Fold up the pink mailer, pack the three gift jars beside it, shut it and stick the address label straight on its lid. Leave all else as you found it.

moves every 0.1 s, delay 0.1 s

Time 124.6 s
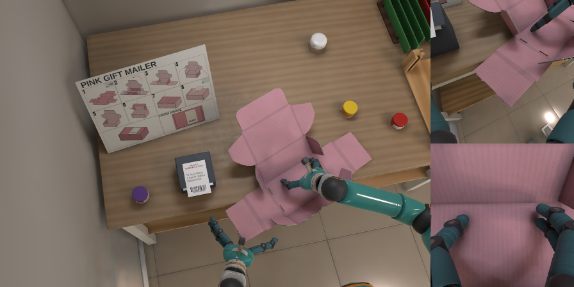C570 R567829341475586545584495555097t500442645i512556647m488557647e652791295 L520814292521557580596502473126t500602626i512398629m488398629e496811178

L504511504501496499500
L503511504501496499500
Rt500501500 L504512505501496499500
L504512505500497499500
Rm500496501 L504511505500497499500
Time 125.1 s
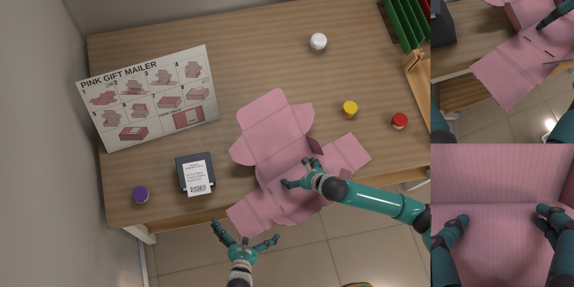C570 R567829341475586545584495555097t500442646i512556647m488557646e652791295 L522820294515555582598501481126t500602626i512398629m488398629e504815177

R502516500t500501500 L504511505501496500500
L504511504501496500500
Rm500495501 L504511504501496499500
L503510505501497499500
Rt500502501 L502507503
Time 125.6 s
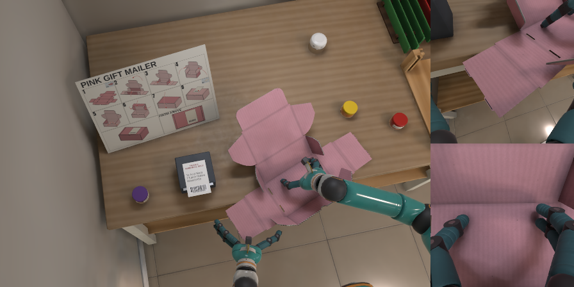C570 R567829341475586545584495555097t500442645i512556647m488557646e652791294 L524826296511553584599500487126t500602626i512398629m488398629e512818176

hold
Rm500494502
hold
L499501504499499500500
L495503514499497500500e499501513
Rt500503501m500493501 L491504524500496500500e499502522
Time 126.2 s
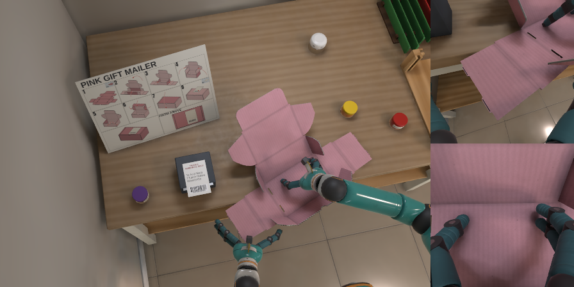C570 R567829341475586545584495555097t500442645i512556647m488557646e652791294 L524827297509553584599500489126t500602626i512398629m488398629e514819176

L492503530500497500500
L496501531500497500500
Rm500492502 L503498530
L511498527
L518499523500501500500
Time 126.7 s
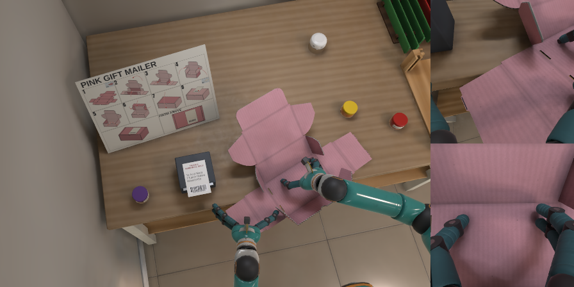C570 R567829341475586545584495555097t500442645i512556647m488557646e652791295 L523827312505553585600501493126t500602626i512398629m488398629e515820190

L520500517
Rt500504501m500491502 L513501510
L502501501
L489500486
L481499474499502500500t500502499
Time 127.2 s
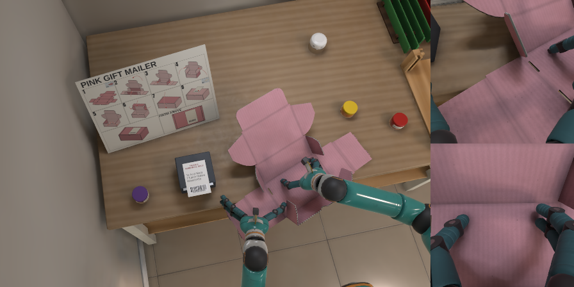C570 R567829341475586545584495555097t500442645i512556647m488557647e652791295 L529826316506553585600500492126t500601626i512398629m488398629e520820197

L486500472499507500500e471493470
Rm500490501 L497502476500513500500t500501500
L510505484500518500500
Rt500505501 L518506491499519499500
L512504497499512499500t500499500
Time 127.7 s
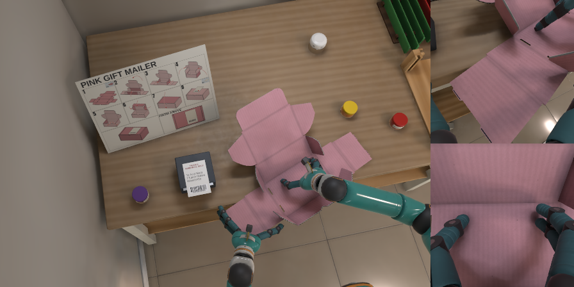C570 R567829341475586545584495555097t500442645i512556647m488557646e652791294 L528827304524553581596501472126t500603625i512398629m488398629e505816185

Rm500489502
L500501501500501500500
hold
L502501504501502500500
Rt500506501m500488502 L515503514503510498500
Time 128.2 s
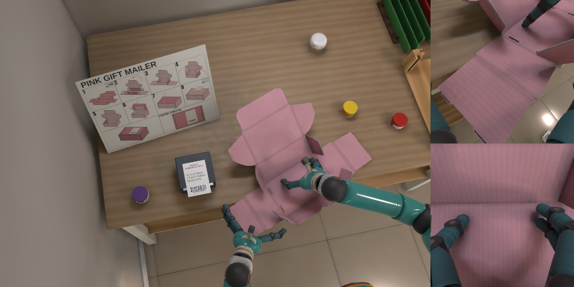C570 R567829341475586545584495555097t500442645i512556647m488557646e652791294 L530827303530553579593500464126t500602626i512398629m488398629e500814185

L527505523505516497500
L530504527504513498500
L525502527502507498500
Rm500487502 L511498529500506498500
Rt500506501 L499495530498508497500
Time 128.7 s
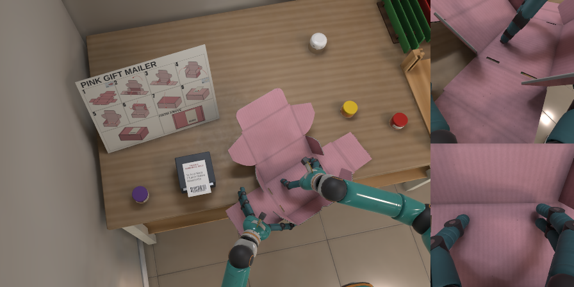C570 R567829341475586545584495555097t500442645i512556647m488557646e652791294 L544828314547547575585499447126t500602625i512398629m488398629e498812197

L499495529497514496500
L506498526495519495500
Rm500486502 L511499522495522496500
L512498520497520497500
Rt500506501 L508499514498511498500
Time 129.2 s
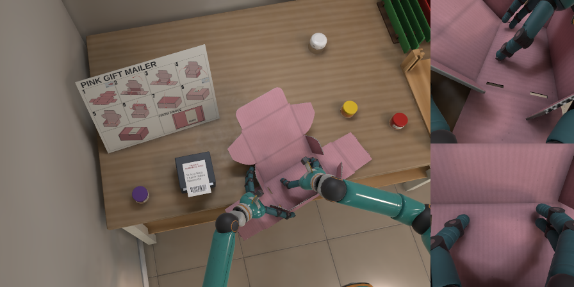C570 R567828341475585546584495554097t500443645i512556647m488557646e652791294 L548827325572547551562491422126t500602625i512398629m488398629e493803219

Rt500506501m500485501
L501499506499499499500
Rt500505501m500484501
hold
Rm500484501 L500499505499499500500m500506504
L501497503500500502500m500513508
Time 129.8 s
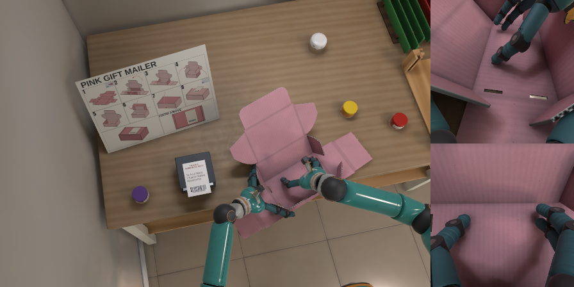C570 R567828342475585546584495554096t500444646i512556647m488557646e652791294 L549827326576546546556490417126t500602625i512398629m488398629e495800225

Rt500504501m500484501 L501495500501501503500m500513508
L501494498501502503500m500512508
L501495496501503503500m500511507
R502517497 L501495495502504504500m500512508
Rm500485502 L502496494502504504500m500512507
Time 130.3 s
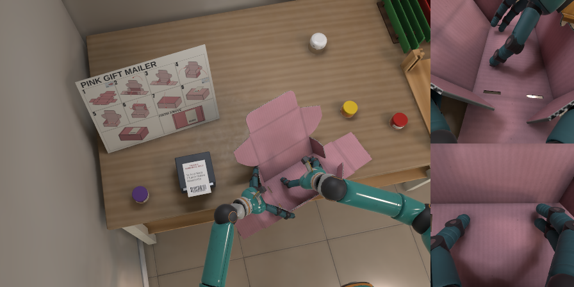C570 R567829342475585546584495554096t500443646i512556647m488556646e652791294 L549825325575548545553496416126t500602625i512398629m488414639e493799225

L503498495m500511505
L505499496501501501500t500497502i500503502m500502500
Rt500504500 L506500496t500490508i500507506m500507503
Rm500484502 L507501496t500484511i500512509m500513505
Lt500484510i500512508m500518506
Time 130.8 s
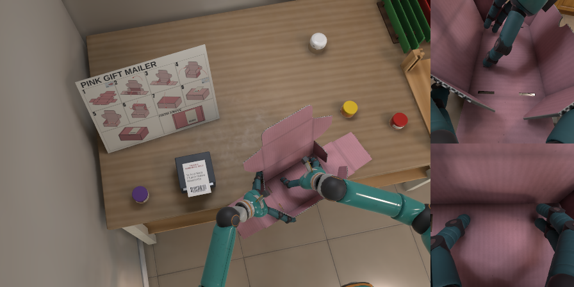C570 R567829342475585546584495554095t500444646i512556647m488556646e652791294 L551823322575550545551501414126t500600627i512401631m488420643e492800223

L503502499t500487508i500512507m500520507
R503517497 L502502500499501500500t500488507i500513506m500520507
Rt500503501 Lt500487508i500515506m500521506
hold
Lt500490506i500509503m500520504
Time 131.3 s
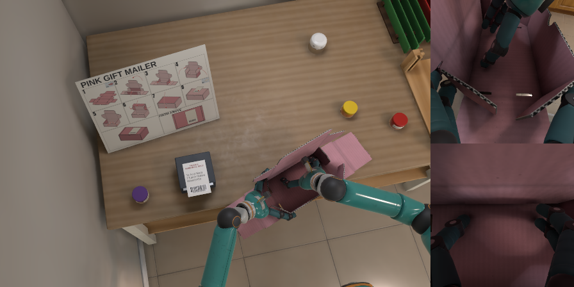C570 R567829342476585546584495554095t500444645i512556647m488556646e652791294 L551823321575550544551501414126t500583638i512420642m488432648e492800222

Lt500487506i500511504m500526501
Rt500503501 Lt500487506i500510504m500527501
R502514497t500507501i500495500m500487501 Lt500484507i500511505m500530500
R503500496t500506500m500488500 Li500510505m500532501
R506484495498497499500t500505500i500495500m500489500 Li500511504
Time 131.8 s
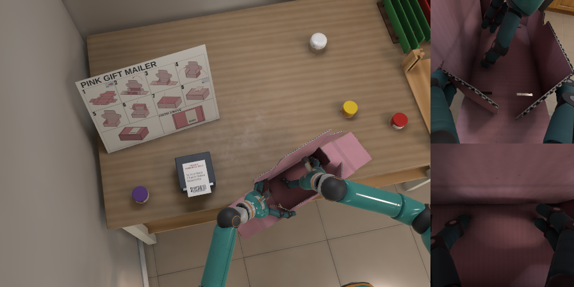C570 R567829342475585546584495554095t500443645i512555647m488556647e652791294 L551823321575550544550501413126t500580642i512430646m488433647e492800223

R515466497500491501500i500495500m500495500e523486508 Lt500484507i500512504
R525456497502484504500t500501500i500495500m500499500e540480508
R532456496501480505500t500501500
R536460496501478505500t500503500i500497500
R540470499501476505500t500501500i500499500m500499500
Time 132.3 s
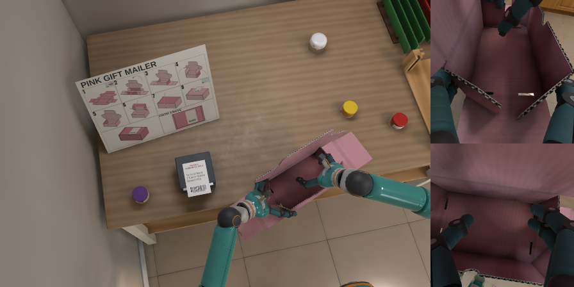C570 R577811339463584540571498570081t500449645i512548647m488546647e667784297 L552822322575549544550501413126t500582641i512433648m488436646e491800223

R544482501501475506500t500511500i500492500m500492500 L500506500499501500500
R548493504501475506500t500503500i500499500m500501500 L500506503499504500500
R551502506501476506500t500507500i500495500m500496500 L499505507499507501500
R552508508501476506500t500497500i500503500m500504500 L499505510499509501500
R548511508501476506500 L499505510499510500500
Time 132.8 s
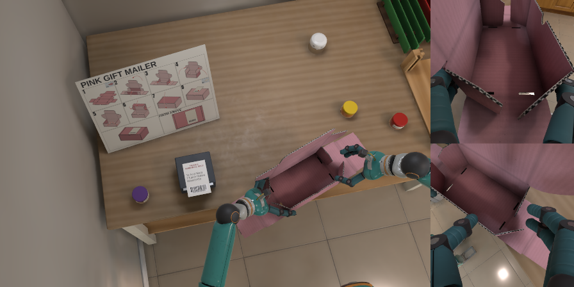C570 R601801339441578521534500594071t500455646i512543647m488543647e696774288 L552822323577549540546501411126t500583641i512434648m488437647e492798226

R538520509500476506500t500497500 L499505509499510500500i500510503m500529502
R528530509500476505500 L499505509499510501500
R517539509500477505500 L499505510499510501500
R510539509500480504500 L499505510499510501500
R504525505500489502500 L500506510499510501500
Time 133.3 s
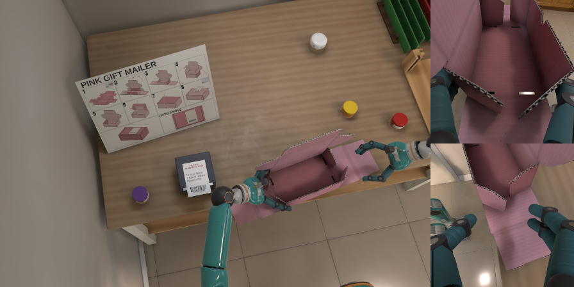C570 R620814343429570493491501600075t500453646i512545647m488546647e699777283 L551822329583549526530501405126t500583641i512435649m488437647e497792238

L501505508499509500500
hold
R501501500500500499500 L500505500499502501500
L500505499
R500501500
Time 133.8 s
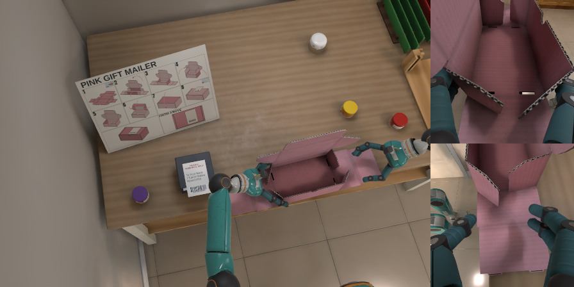C570 R621820344429569486481500598075t500453646i512545647m488546647e695780285 L552822332585549517519501402126t500583641i512435649m488437647e501786247

R497502500t500505500i500495500m500495500 Lt500483507i500508502m500526502
R489503501500499500500t500512500i500488500m500488500 Lt500484507i500505502m500524502
R479504502500497499500t500512500i500488500 Lt500485506i500503501m500522502
R475505503500497499500t500512500i500488500m500488500 Lt500486506i500502501m500521502
R475504502500498499500t500501500i500499500m500499500 Lm500520502
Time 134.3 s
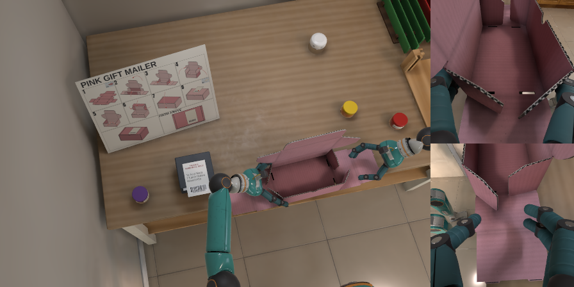C570 R615821345430569484478500598055t500464646i512535647m488536647e690781289 L552822332585550517519501402126t500584641i512434649m488437647e501786247

R478502499501499498500t500505499i500496499m500495499 Lt500487506i500502501
R482499497501500497500t500504500i500496500m500496500
R483498496501500497500t500501500i500495500m500495500
R482498496501500497500t500498500i500496500m500496500
R483497496t500505499i500497499m500496499 Lt500487506m500520502
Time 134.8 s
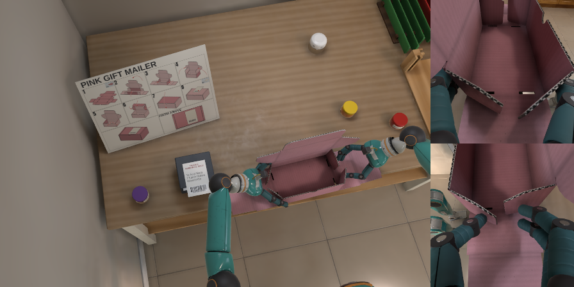C570 R606821344433573484477500597044t500469645i512530646m488530647e685781291 L551822332585550517519501402126t500584640i512432648m488437646e501786247

R483497495500500500500t500509499i500496500m500496499 Lt500487506m500519502
R485496495500500500500i500496499m500496499
R485495496500500500500t500509498i500495499m500496499
R487497497t500509498i500493499m500495499
Rt500508498i500493499m500494499
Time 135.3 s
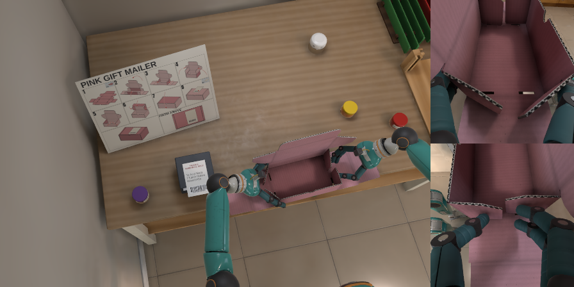C570 R600819343436575484477500597033t500475644i512526645m488525645e683781293 L550823332585550517519501402126t500584640i512431648m488436646e501786247

Rt500495502i500503501m500504501
Rt500493503i500505502
Rt500491503
Rt500493502i500506502
Rt500493502i500506501
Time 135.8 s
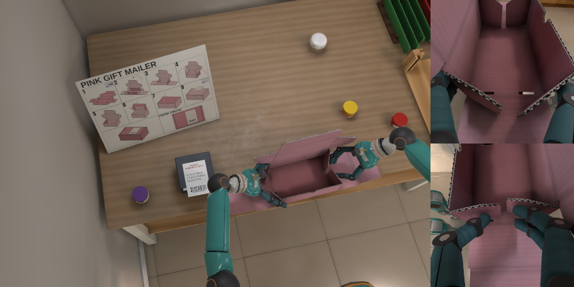C570 R599819343436575484476500597033t500474645i512523646m488526646e682781293 L550823332585550517519501402126t500585640i512430648m488436646e501786247

R500500500500500500500 L500500500500500500500
Ri500505500
hold
Rt500497500i500503500
hold
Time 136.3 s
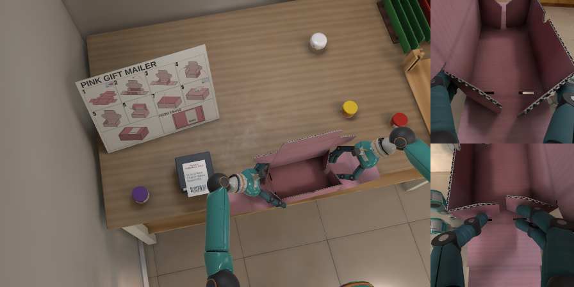C570 R599819343436575484476500597040t500470646i512528647m488527646e682781293 L550823332585550516518501402126t500585640i512431648m488436646e501785248

R496500498t500498500
R489498495500501501500t500499500i500501500
R481497493
R477497492499501502500t500499500
R478498494t500499500i500500501
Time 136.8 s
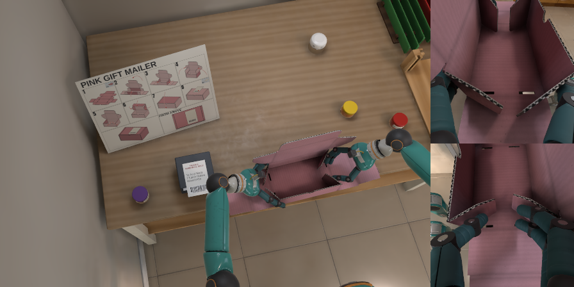C570 R594818341435575485477500597040t500471646i512529647m488527646e681781294 L550822332585550516518501402126t500584640i512431648m488436646e501785248

R480498495
R483498495t500499500i500499500
R491500498t500500501
Rt500501500
R500500500m500501501
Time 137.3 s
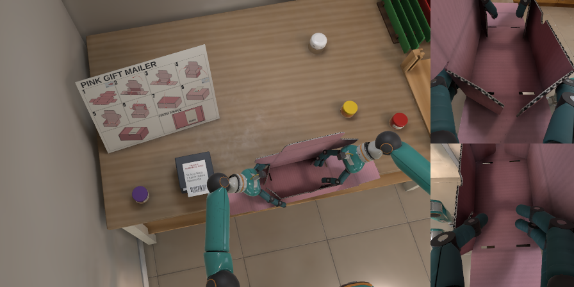C570 R586817339434574485478500597039t500471646i512527647m488527646e676782295 L550822332585550516518501402126t500583641i512433649m488437646e501785248

hold
R504497501t500493500i500506500m500508501
R513491504t500485500i500512500m500515500
R522485506t500483499m500517500
R525482507t500486499i500508500m500515499
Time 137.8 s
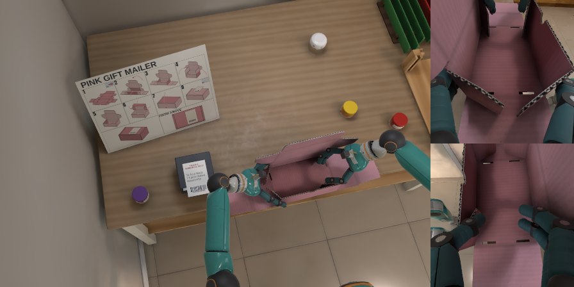C570 R590815340434574485478500598053t500464646i512534647m488534647e678781295 L550822332585550517519501402126t500583641i512433649m488437646e501785248

R521485505t500491499m500511499
R511492503i500501500
Rt500502500m500503499
Rt500506501m500500499
Rm500499500
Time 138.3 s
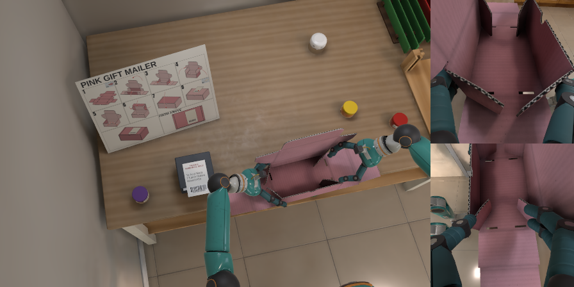C570 R597810342434574485478500598071t500454645i512539647m488545646e683778294 L550822332585550517519501402126t500583641i512433649m488437646e501785247

Rm500498500
Rt500502500m500497500
R500499500m500496500
hold
Rm500497501
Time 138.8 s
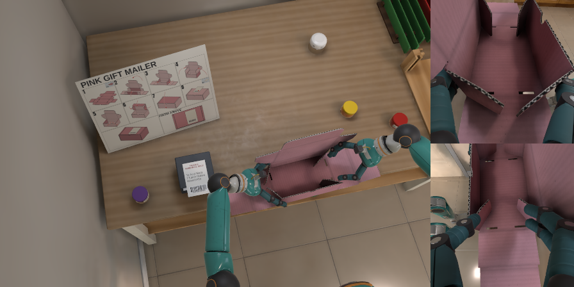C570 R597809342434574485478500598063t500460645i512539647m488541646e683778294 L550822332585550517519501402126t500583641i512433649m488437646e501786247

hold
Rm500498501
hold
Rm500499500
R500498500500501500500 Lt500492504i500502500m500514502
R499492499500509501500 Lt500498501i500501500m500504501
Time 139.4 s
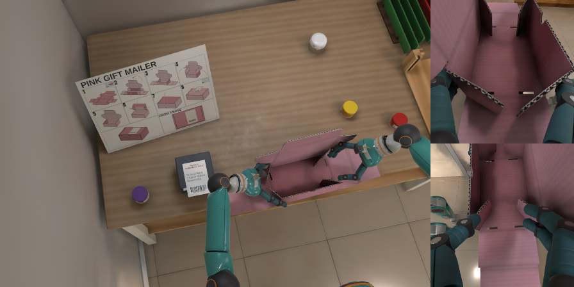C570 R597809342434574485478500598062t500460645i512539647m488539647e683778294 L550822332585550517519501402126t500583641i512433649m488437646e501786247

R498486497500517502500m500501500 Lt500501500i500499500m500499500
R498483495500520503500 Lt500502499i500497500m500498500
R498483496501520503500 Lt500502498i500497499m500497500
R497483496501520503500 Lt500502498i500496498m500495500
R497483496500520503500 Lt500501499i500492496m500487498
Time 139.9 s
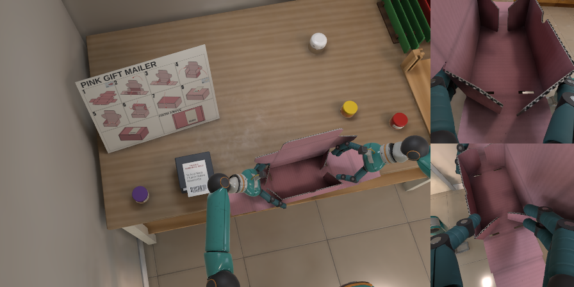C570 R596802341430572505506499600062t500460645i512539647m488539647e691778290 L550823332585550516519501402126t500587639i512428647m488433646e501786247

R498483495500520503500 Lt500497502i500491495m500489498
R497483495500521503500 Lt500494503i500491495
R497483496500521503500 Lt500492504i500494497m500499500
R498485497500519503500 Lt500493504
R498491498500511502500 Lt500492505
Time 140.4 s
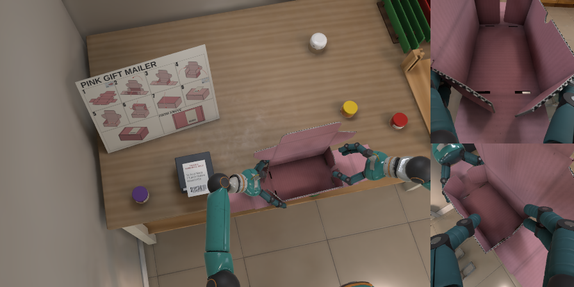C570 R594792339434568532543500590062t500460645i512539647m488539647e695777287 L550823332585550516518501402126t500585640i512416641m488421644e501786247

R499498499 Lt500490505i500508503m500506502
Lt500484507i500516507m500513505
Lt500480507i500521508m500519506
Li500516506
Lt500487505i500509504m500512505
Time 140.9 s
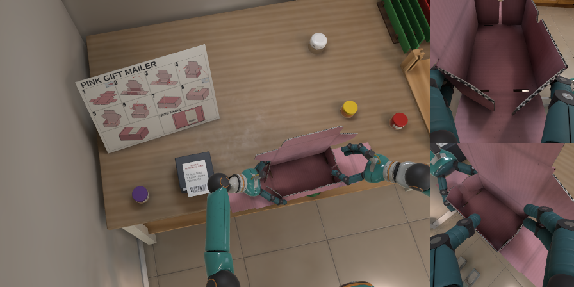C570 R594790339436567538552500585062t500460645i512539647m488539647e694778287 L550823332585550516518501402126t500574645i512424644m488426646e501785248

R500501500 L501500499t500491504i500504503m500508504
Lt500494503i500502502m500506503
Lt500496502i500502501m500505502
L500501499i500502501
Lt500496501i500501500m500503501
Rt500499500i500501500 Lt500497501i500499500m500502501
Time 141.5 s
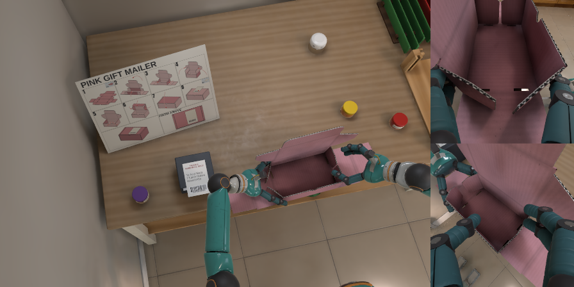C570 R594790339436567538552500586062t500460645i512539647m488539647e694778287 L551823331585550516519500402126t500577645i512423644m488426647e501786247

R494503501498506498500t500491500i500509500m500509500
R485506503496515495500 L500500500m500502500
R478507505495521494500 Lt500498501
R476507506495523494500 Li500501500m500502500
R476508506495523493500
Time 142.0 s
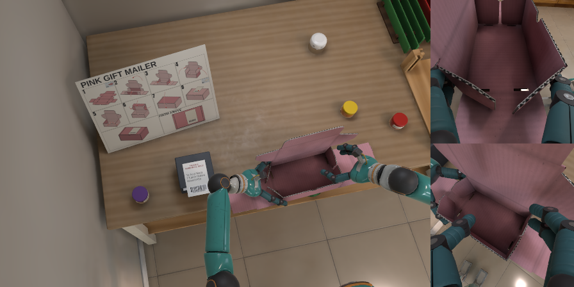C570 R587793340451573547570501572078t500451645i512547647m488547647e684780292 L551823331585550516519500402126t500577645i512421644m488426646e501786247

R477508506495523493500 Lm500500501
R476508506495523493500
R476509506495523493500
R478516505496520494500e454497506
R483527504496516495500e466502499
